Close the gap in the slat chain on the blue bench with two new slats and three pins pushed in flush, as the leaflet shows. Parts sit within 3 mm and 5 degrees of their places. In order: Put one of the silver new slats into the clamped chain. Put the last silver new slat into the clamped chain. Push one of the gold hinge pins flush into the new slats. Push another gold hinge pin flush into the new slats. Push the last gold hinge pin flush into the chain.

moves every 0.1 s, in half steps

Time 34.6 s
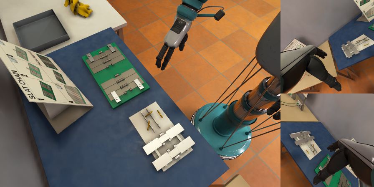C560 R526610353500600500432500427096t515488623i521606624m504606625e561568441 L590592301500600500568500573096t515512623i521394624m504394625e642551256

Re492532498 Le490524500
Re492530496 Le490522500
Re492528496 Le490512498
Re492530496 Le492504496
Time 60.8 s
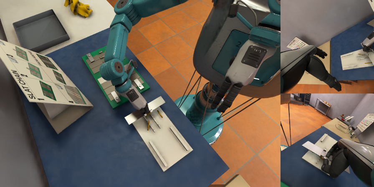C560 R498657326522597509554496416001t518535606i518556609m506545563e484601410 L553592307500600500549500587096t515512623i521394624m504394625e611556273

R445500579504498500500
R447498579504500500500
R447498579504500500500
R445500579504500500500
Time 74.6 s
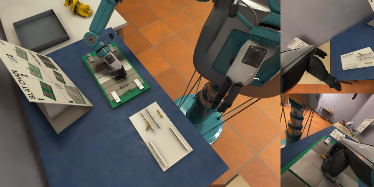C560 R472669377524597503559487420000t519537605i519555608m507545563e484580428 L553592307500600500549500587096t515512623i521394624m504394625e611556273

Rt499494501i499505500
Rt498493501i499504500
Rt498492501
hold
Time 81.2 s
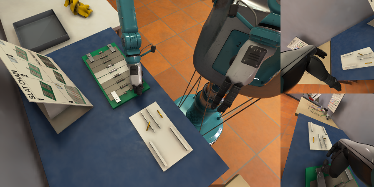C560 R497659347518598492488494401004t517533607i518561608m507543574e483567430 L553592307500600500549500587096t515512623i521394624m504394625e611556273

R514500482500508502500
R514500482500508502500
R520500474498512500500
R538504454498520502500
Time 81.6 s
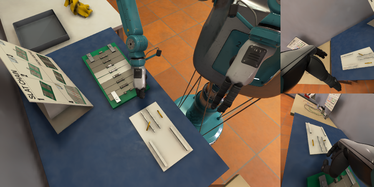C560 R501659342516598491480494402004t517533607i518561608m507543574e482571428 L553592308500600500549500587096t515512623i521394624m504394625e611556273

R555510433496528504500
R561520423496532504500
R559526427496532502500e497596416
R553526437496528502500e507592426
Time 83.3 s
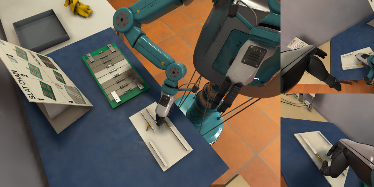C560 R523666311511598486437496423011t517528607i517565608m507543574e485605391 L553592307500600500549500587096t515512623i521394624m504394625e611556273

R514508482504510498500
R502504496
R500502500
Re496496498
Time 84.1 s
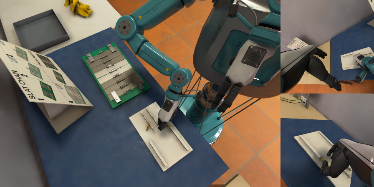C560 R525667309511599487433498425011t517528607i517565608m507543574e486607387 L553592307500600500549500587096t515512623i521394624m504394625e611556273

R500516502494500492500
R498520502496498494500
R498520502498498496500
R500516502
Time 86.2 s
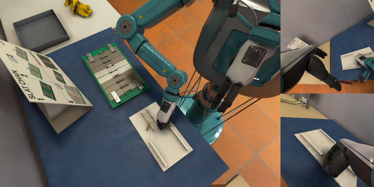C560 R525672309515597484434498425000t517536606i519553607m506543573e487608390 L553592307500600500549500587096t515512623i521394624m504394625e611556273

R500498502i501497499
R502494502t501503499i501496498m500500497
R500488500t501504499i501495498m500500497
R500484498t500503499i500497498m500500497
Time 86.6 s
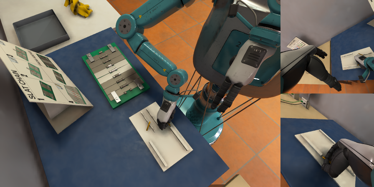C560 R525670309516597484434499425000t518536606i519552608m506543570e486608390 L553592307500600500549500587096t515512623i521394624m504394625e611556273

R500480500t500502499i500498499m500500497
R500480500m500500497
R500486500m500501498
R500492500
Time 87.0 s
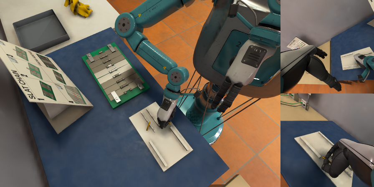C560 R525667309516597484434499425000t518536606i519552608m507544566e486607390 L553592307500600500549500587096t515512623i521394624m504394625e611556273

R500494500
hold
hold
hold
R492500508500496500500
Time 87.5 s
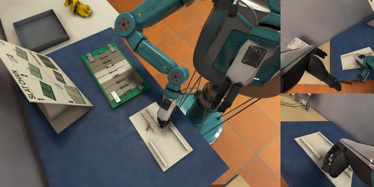C560 R525666309516597484434499425000t518536606i519552608m507544566e485607390 L553592307500600500549500587096t515512623i521394624m504394625e611556273

R484496522500490500500
R468488546500478500500e471446558
R455478566500468500500e465416584
R445468577500464500500t500503499
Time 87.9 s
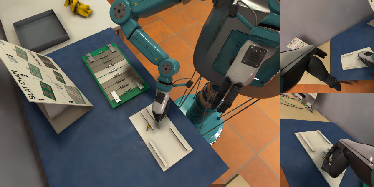C560 R519664318517598487446498416000t518536606i519552608m507544566e480596402 L553592307500600500549500587096t515512623i521394624m504394625e611556273

R443466581500462500500i500497498
R445476581502460500500t501504498i501496498m500500499
R447488579502462498500m500500498
R451496567500468498500t501505498i501495497m500500497
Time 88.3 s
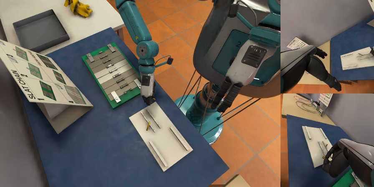C560 R507658336520598493472499404000t518536606i519552608m507544565e480576422 L553592307500600500549500587096t515512623i521394624m504394625e611556273

R459500556500472500500
R465500550500474500500
R470500544500478500500m500501499
R474500538500482500500
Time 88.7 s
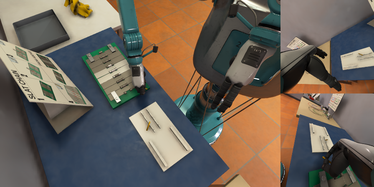C560 R499658347521598496490498401000t518536606i519552608m507545563e483568430 L553592307500600500549500587096t515512623i521394624m504394625e611556273

R476502534502484500500t500503499i501497498
R476500532502484500500t500502499m500499501
R474500536502482500500m500499503
R468500546500476500500
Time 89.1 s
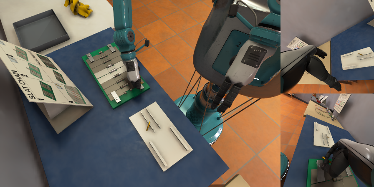C560 R494658355521598500502499400000t518536606i520552608m507544564e485564433 L553592307500600500549500587096t515512623i521394624m504394625e611556273

R461500556500470500500
R455506566498466500500e512504522
R449514575498464500500m500500501
R445526579500462500500t500503499
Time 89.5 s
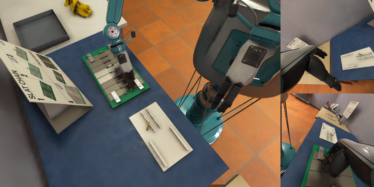C560 R484659369521598504525498403000t518536606i520552608m507544566e487564436 L553592307500600500549500587096t515512623i521394624m504394625e611556273

R445538581502460500500t500504498m500500499
R449540573500462500500i500496497
R457534562500468500500t500505498i500495497m500501497
R470524544502478502500
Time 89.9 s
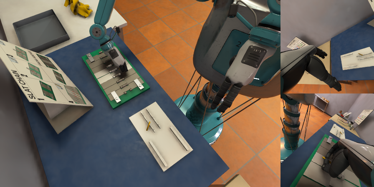C560 R473667385520598508550498413000t518536606i519552608m507545565e484569431 L553592307500600500549500587096t515512623i521394624m504394625e611556273

R486516522502490502500
R496510506
Rt501503499i501497498
hold
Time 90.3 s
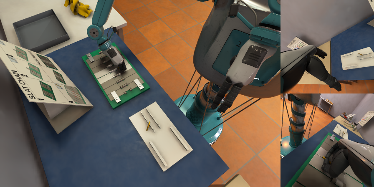C560 R471669388519598510554498416000t518536606i519552608m507545563e483570430 L553592307500600500549500587096t515512623i521394624m504394625e611556273

R500506502t501504498i501496498
Ri501495498
Rt500505498
Ri501495497
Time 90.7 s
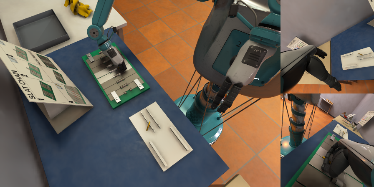C560 R471669388518598510554498416000t518536606i520552608m507545563e483570430 L553592307500600500549500587096t515512623i521394624m504394625e611556273

hold
hold
R500502500500498500500
R498500500500496500500
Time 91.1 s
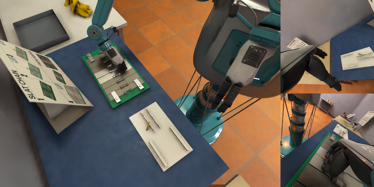C560 R471669388518598510554498416000t518536606i520552608m507545563e483570430 L553592307500600500549500587096t515512623i521394624m504394625e611556273

R496500498500492500500
R494500496500488500500t500504498
R492500492t500502499i499497498
R488500490i499498499m500499501
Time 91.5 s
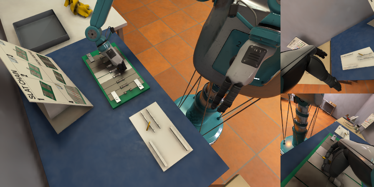C560 R470669387518598511559498419000t518536606i520552608m507545563e482571428 L553592307500600500549500587096t515512623i521394624m504394625e611556273

R486502490m500499502
R486502490m500499503
R490502492
R492502496m500500501
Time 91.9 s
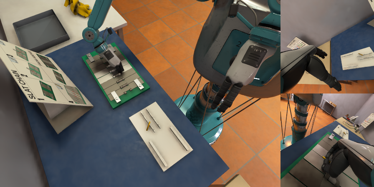C560 R467669386518598511559498419000t518536606i519552608m507544566e482573426 L553592307500600500549500587096t515512623i521394624m504394625e611556273

Rt500501500i500499500m500500499
Rt500499500i500501500
Rt500498500
Rt500497500i500503500
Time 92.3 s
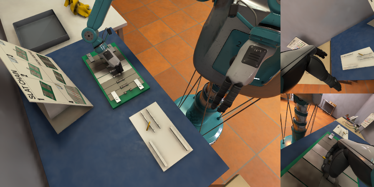C560 R467669385518598511559498419000t518535606i519553608m507544565e481573426 L553592307500600500549500587096t515512623i521394624m504394625e611556273

Rt500497500i500503500
R500500500t500495501i500504500
Ri499503500
Rt499495501
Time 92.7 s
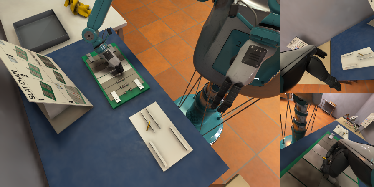C560 R467669385518598511559499419003t519532606i519557608m507544565e481573426 L553592307500600500549500587096t515512623i521394624m504394625e611556273

hold
hold
hold
R512498508
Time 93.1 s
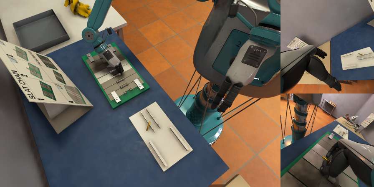C560 R467669385518598511559499419006t519530606i518558608m507544565e481573426 L553592307500600500549500587096t515512623i521394624m504394625e611556273

R524496516t498499500
R526498524500506500500t499501500i500502500m500500502
R520500526502516500500t500504499i500503500m500499505
R506502524502532500500t501505499m500500506
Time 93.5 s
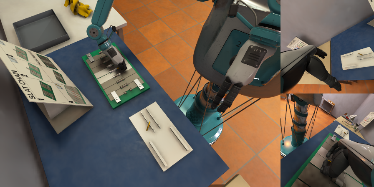C560 R472669390518598511555499416006t517530606i518559608m507544567e484569431 L553592307500600500549500587096t515512623i521394624m504394625e611556273

R490504520502542500500m500500506
R484502510502530500500t500501501m500500505
R482500496500512500500
R480500488
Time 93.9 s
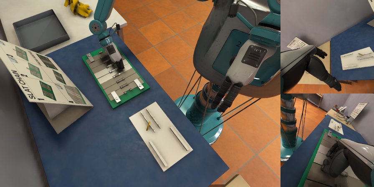C560 R469669392520598508536500407004t518533606i518561608m507543573e485568433 L553592308500600500549500587096t515512623i521394624m504394625e611556273

R482500486
R482500486
R484502488
R486502490
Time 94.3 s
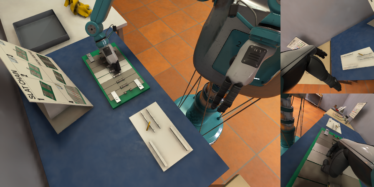C560 R465669389520598508536500407004t518533606i518561608m507543574e484570430 L553592307500600500549500587096t515512623i521394624m504394625e611556273

R488500492
hold
hold
hold
R502498502i499500500
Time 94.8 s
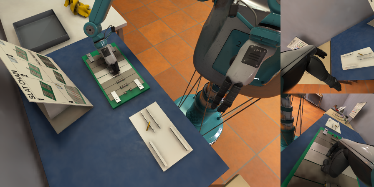C560 R464669388520598508536500407003t518533606i518561608m507543574e483570429 L553592308500600500549500587096t515512623i521394624m504394625e611556273

R506496504
R506492504
R504486498t500499500i500501500
R510482480502498498500
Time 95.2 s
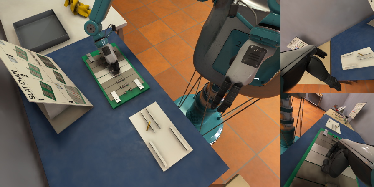C560 R465667388520598508536500407004t518533607i518561608m507543574e484569431 L553592308500600500549500587096t515512623i521394624m504394625e611556273

R520478460502496496500
R531474434502492492500
R539474416502490488500
R543478408504490486500
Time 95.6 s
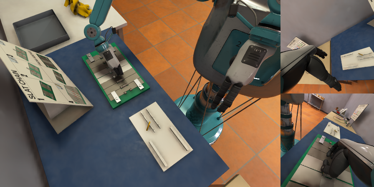C560 R471662376525596510541499409005t518532607i518562608m507543574e483570429 L553592308500600500549500587096t515512623i521394624m504394625e611556273

R545482406504490488500
R545488406504490488500
R545496406504490488500
R545500406504490488500
